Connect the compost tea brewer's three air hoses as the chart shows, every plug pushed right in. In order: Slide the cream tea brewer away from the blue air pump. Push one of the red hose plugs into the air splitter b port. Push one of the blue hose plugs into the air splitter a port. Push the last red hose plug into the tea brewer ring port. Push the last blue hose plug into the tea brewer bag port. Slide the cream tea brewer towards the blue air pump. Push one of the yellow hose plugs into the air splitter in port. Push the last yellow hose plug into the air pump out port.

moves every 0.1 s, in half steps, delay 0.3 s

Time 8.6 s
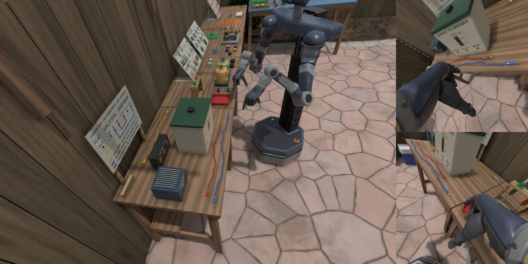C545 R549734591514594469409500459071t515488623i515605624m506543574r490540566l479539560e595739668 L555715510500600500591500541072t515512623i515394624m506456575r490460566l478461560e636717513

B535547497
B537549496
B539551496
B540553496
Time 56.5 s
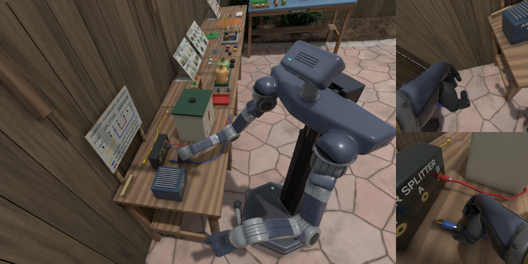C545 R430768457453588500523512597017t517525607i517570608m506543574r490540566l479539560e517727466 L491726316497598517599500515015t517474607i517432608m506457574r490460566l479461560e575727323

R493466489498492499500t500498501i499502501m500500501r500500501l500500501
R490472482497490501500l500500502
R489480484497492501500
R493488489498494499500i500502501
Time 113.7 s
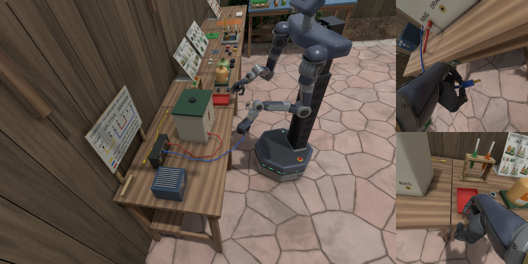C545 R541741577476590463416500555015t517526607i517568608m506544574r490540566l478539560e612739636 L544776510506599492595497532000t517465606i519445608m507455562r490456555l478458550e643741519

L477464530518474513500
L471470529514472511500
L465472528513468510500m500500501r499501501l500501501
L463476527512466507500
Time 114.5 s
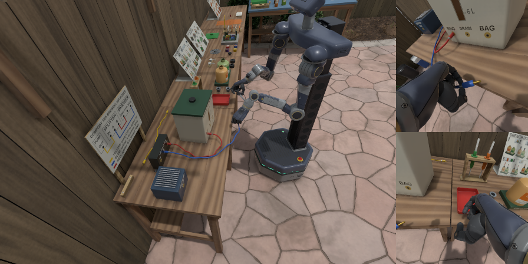C545 R541741577476590463416500555015t517526607i517568608m506544574r490540566l478539560e612739636 L532761525486598516574500567000t516465606i519445608m507455562r489457556l478458551e631740512

L460492508506466506500
L460496504504466505500
L462498500501466505500
L469498500501472505500
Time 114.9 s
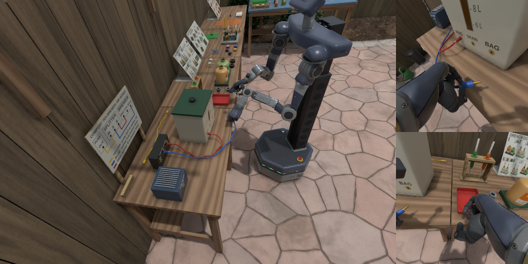C545 R541741577476590463416500555015t517526607i517568608m506544574r490540566l478539560e612739636 L522758529475595516554500584000t516465606i519445609m507455563r489457556l478458551e618737509

L477500500502478504500
L484500500501484503500
L489498498499490502500
L497498498500494500500
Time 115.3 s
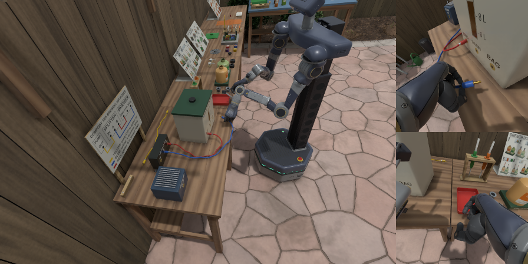C545 R541741577476590463416500555015t517526607i517568608m506544574r490540566l478539560e612739636 L514758529468594511533500594000t516465606i519445609m507455563r489457556l478458551e606733511

hold
hold
L496500500
L488500497
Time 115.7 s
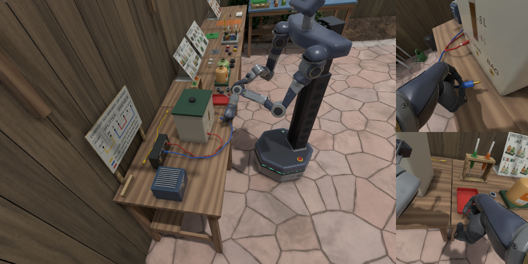C545 R541741577476590463416500555015t517526607i517568608m506544574r490540566l478539560e612739636 L511758528467594509527500596000t516465606i519445609m507455563r489457556l478458551e602731513

L477500495
L474502493
L477500495
L485500498
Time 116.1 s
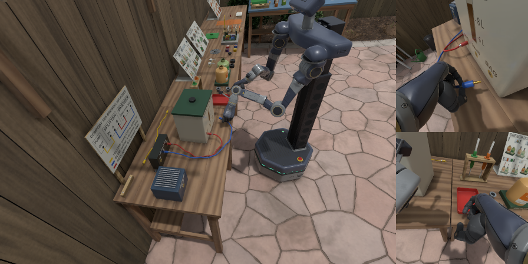C545 R541741577476590463416500555015t517526607i517568608m506544574r490540566l478539560e612739636 L509758528467594509527500596000t516465606i519445609m507455563r489457556l478458551e601730513

L494498499
hold
hold
L499500502
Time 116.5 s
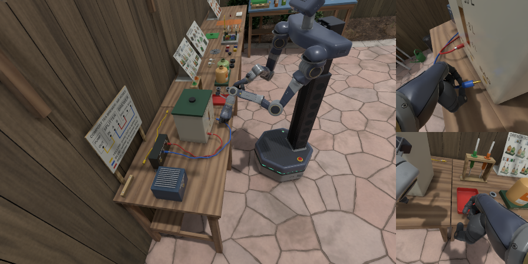C545 R541741577476590463416500555015t517526607i517568608m506544574r490540566l478539560e612739636 L504759527467594509527500596000t516465606i519445609m507455563r489457556l478458551e597728513

L493500503
L491498504
L491498504
L494496506
L498494508
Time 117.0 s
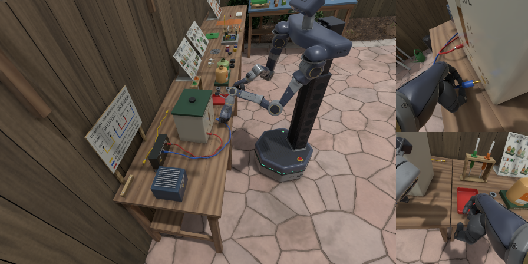C545 R541741577476590463416500555015t517526607i517568608m506544574r490540566l478539560e612739636 L503759527467594509527500596000t516465606i519445609m507455563r489457556l478458551e596727514

L498492511
L500490512
L500490512t503487494i503513492l501500500
L497490512t503485492i503516490
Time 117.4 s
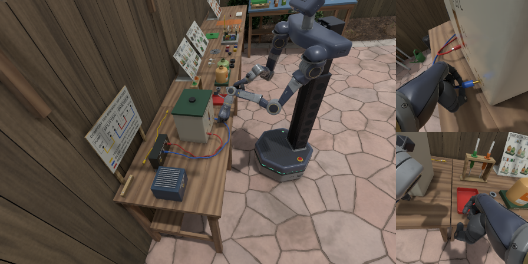C545 R541741577476590463416500555015t517526607i517568608m506544574r490540566l478539560e612739636 L502759529467594509527500596000t516465606i519445609m507455563r489457556l478458551e595726515

Lt504482490i504518487
Lt504481488i505520485
Lt504479487i505522484
Lt505477485i506523481
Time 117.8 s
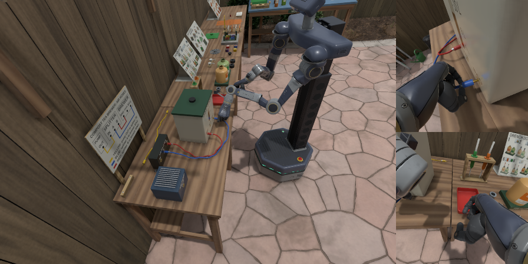C545 R541741577476590463416500555015t517526607i517568608m506544574r490540566l478539560e612739636 L502758530467594509526500597000t516464606i519445609m507455563r489457556l478458551e594725515

Li506523482
Lt504478486
L496496507
L489494510
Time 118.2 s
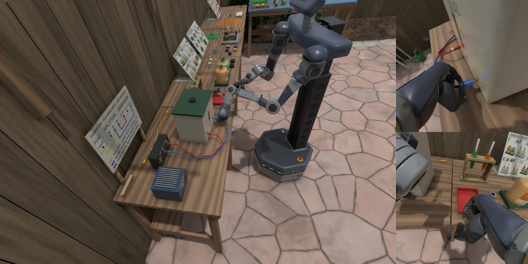C545 R541741577476590463416500555015t517526607i517568608m506544574r490540566l478539560e612739636 L502757530468594509526500597000t517463605i519445609m507455563r489457556l478458551e594725516

L486494512
L484492514
L486492515
L485490517
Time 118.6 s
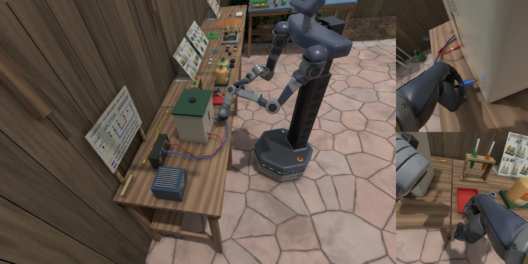C545 R542741577476590463416500555015t517526607i517568608m506544574r490540566l478539560e612739636 L501758531468594509526500597000t516462604i519445609m507455563r489457556l478458551e593725516

L483490516
L482488515
hold
L483488513
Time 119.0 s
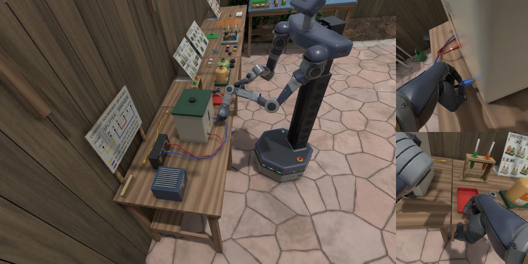C545 R542741577476590463416500555015t517526607i517568608m506544574r490540566l478539560e612739636 L500758531468594509525500597000t516462604i518444609m507455563r489457556l478458551e591723517

hold
L482490515
hold
L481490519
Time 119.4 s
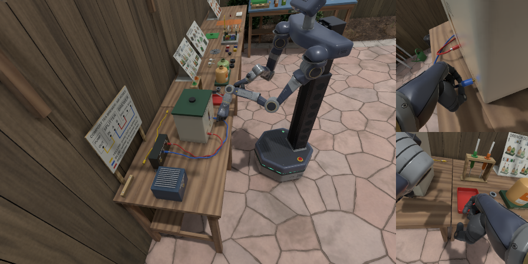C545 R542741577476590463416500555015t517526607i517568608m506544574r490540566l478539560e612739636 L500758531468594509525499597000t516462604i518444609m507455563r489457556l478458551e591723517

L479490520
L476488520
L476484520
L477484519
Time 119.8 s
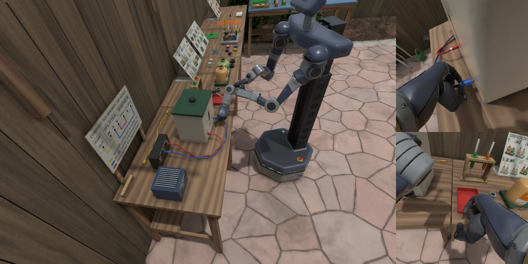C545 R542741577476590463416500555015t517526607i517568608m506544574r490540566l478539560e612739636 L500758532468594509525499597000t516461604i518444609m507455563r489457556l478458551e591723517

L488488509
L493490503
L498492499
L502492497e503502488
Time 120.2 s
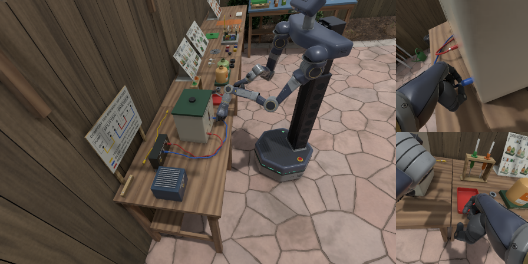C545 R542741577476590463416500555015t517526607i517568608m506544574r490540566l478539560e612739636 L499758532468594509525499597000t516461604i518444609m507455563r489457556l478458551e590722518

L502492497
hold
hold
Rt500505500i500495500 Lt504481489i506523482
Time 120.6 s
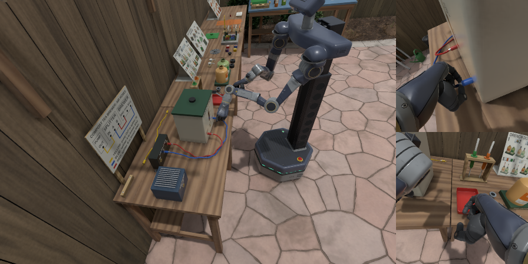C545 R541741578476590463416500555015t517526607i517568608m506544574r490540566l478539560e612739636 L499758532467594509526500596000t517461604i518445609m507455563r489457556l478458551e591723516

Lt502489494i503514489m500501503r500500502l501501502
Lt501503501i500498496m500502507r501501504l501501503
Ri500498500 Lt501512502i499488498m500501507r501502509l501502507
Rt500501500 Li498488498m499500506l501502506
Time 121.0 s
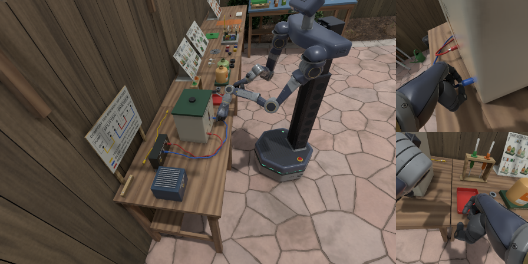C545 R541741578476590463416500555011t517528607i517565608m506544574r490540566l478539560e612739636 L499758532468594509526500596000t517461604i518445609m507455563r489457556l478458551e591723516

Rt500500499i500497499l501500499 Lt500511502i499490500m499500505
Rt500498500i500499500l501500500 Lt499504501i499497500m500500504l500500502
Rt500502499i500497499 Lt499501500r500501501
Rt500501500i500501500 Ll500500501
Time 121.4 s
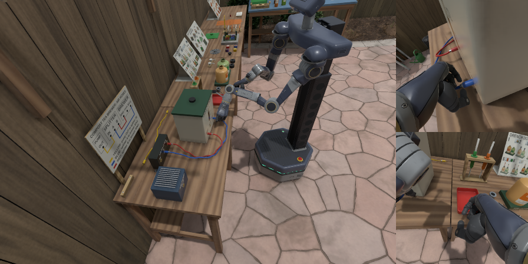C545 R541741577476590463416500555007t517531607i518563608m506544574r490540566l478539560e612739636 L499757531467594509527500596012t518472606i517433607m506456571r490459565l479461558e591723516

R502496501 Lt500499500
R498492503502498501500
R491484506502496504500 L504496500
R484474511504492505500 L505492499
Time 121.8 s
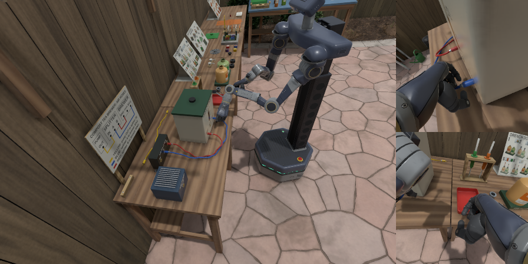C545 R541741577476590463416500555005t517532606i518561607m506544574r490540566l479539560e612739636 L499757531467594509527500596015t517474606i517432607m506457574r490460566l479461559e591723516

R476462516505490508500 L508486498
R470452519507486511500 L514478497
R462440524509482512500 L518472497500502500500
R456430530511480513500e441470535 L524468496498504499500
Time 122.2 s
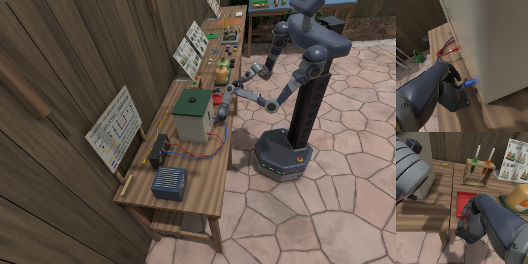C545 R538736579475590464414496551006t517532606i518562607m506544574r490540566l479539560e609738637 L500756531467594509527500596015t517474606i517432607m507457574r490460566l479461560e592724516

R451424531510478515500e444466538 L532468498494508499500
R447426529508478517500e449466537 L540472499492512498500
R446432523507478519500e458466535 L547478500491516495500
R441440516507478519500e464468532 L552484503487520494500
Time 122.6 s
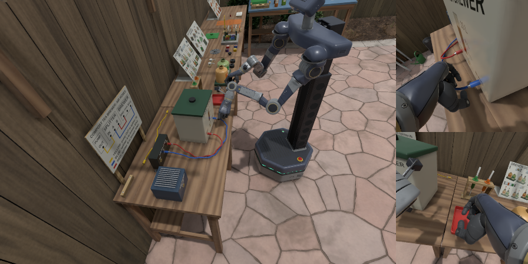C545 R529723585471590467409485538006t517532606i518562607m506544574r490540566l479539560e599734643 L504750531468594509529501596015t517474606i517432607m507457574r490460566l479461560e593725514

R436454505507478519500e470470526 L558490505484526495500
R429466494506478520500e474474519 L559498508483528494500
R423478484504480521500e477478512 L550500514480530495500
R420490474502480520500e476480504 L539502521480530495500
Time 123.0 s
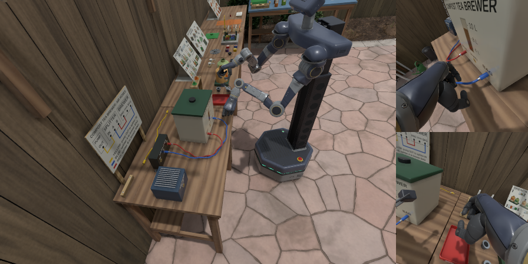C545 R515709590465588467407470520006t517532606i518562607m506544574r490540566l479539560e589726651 L515746531472596505542508590015t517474606i517432607m507457574r490460566l479461560e599728511

R415500467502478520500e475480499 L523502528480530497500
R412506460502478520500e471478494 L503502537479530499500
R412508460502480520500e467474492 L486504546478530501500
R414510460499480521500e465472488 L472504553480530502500
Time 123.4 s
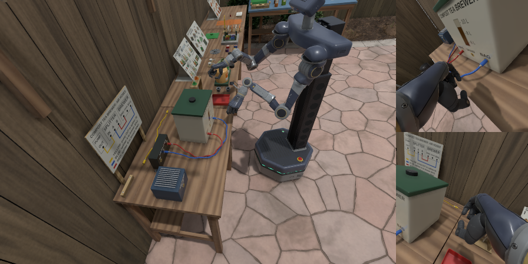C545 R497704585459584464410457503006t517532606i518562607m506544574r490540566l479539560e582720654 L525746535476597496562519576015t517474606i517432607m507457574r490460566l479461560e608733509

R421516461499482518500e467472485 L458504561479530504500
R430524462500484516500e466472482 L449502565481530505500
R440534461498486515500e470476480 L446502566481530507500
R452542464498490511500 L444504562480530509500
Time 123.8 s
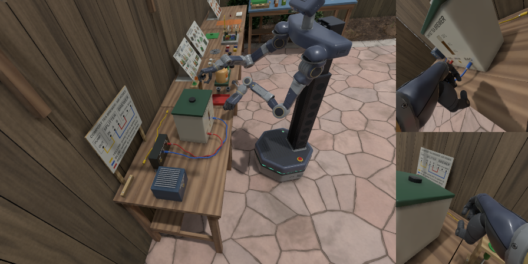C545 R477706577453578458418444489006t517532606i518562607m506544574r490540566l479539560e575714652 L520747545473595486578530556015t517474606i517432607m507457574r490460566l479461560e605732510

R465546469499494509500 L440506552482530510500
R476548474499496506500 L437506541484530511500
R486546477 L432508531484528514500
R494538482 L427510524484528514500e470472503
